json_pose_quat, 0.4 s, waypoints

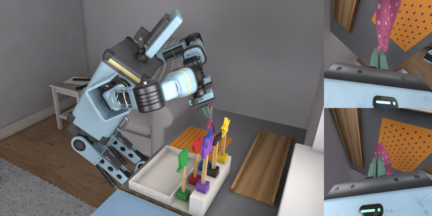R 508 -174 183, 43 9 -90, -90 -8 -43, 2. L 487 25 180, 44 2 -90, -90 -5 -44, 2. Base. Camera 526 -1370 774, -18 89 -42, 98 20 1
{"right": {"position": [0.508, -0.174, 0.183], "rotation": [0.181, -0.722, 0.654, -0.131], "gripper": 0.002}, "left": {"position": [0.487, 0.025, 0.180], "rotation": [0.162, -0.708, 0.669, -0.155], "gripper": 0.002}, "base": [0.000, 0.000, 0.000]}

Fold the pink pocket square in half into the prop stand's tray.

{"right": {"position": [0.499, -0.228, 0.188], "rotation": [0.209, -0.744, 0.617, -0.152], "gripper": 0.000}, "left": {"position": [0.461, -0.027, 0.186], "rotation": [0.189, -0.731, 0.632, -0.176], "gripper": 0.003}, "base": [0.000, 0.000, 0.001]}
